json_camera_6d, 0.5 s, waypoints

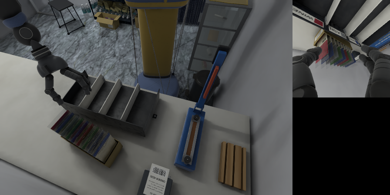R -317 -11 645, 37 80 48, 92 -36 -11, 114, tips 0 -69 177, 15 67 178, -15 67 178. Base. Camera 756, -5 -54 -84
{"arm": {"position": [-0.317, -0.011, 0.645], "rotation": [-0.087, -0.484, 0.871, 0.925, -0.364, -0.110], "gripper": 0.114, "thumb": [0.000, -0.069, 0.177], "index": [0.015, 0.067, 0.178], "middle": [-0.015, 0.067, 0.178]}, "base": [0.000, 0.000, 0.000]}

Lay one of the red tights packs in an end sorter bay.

{"arm": {"position": [-0.380, 0.054, 0.658], "rotation": [-0.336, 0.004, 0.942, 0.679, -0.692, 0.245], "gripper": 0.114, "thumb": [0.000, -0.069, 0.177], "index": [0.015, 0.068, 0.179], "middle": [-0.015, 0.068, 0.178]}, "base": [0.000, 0.000, 0.000]}
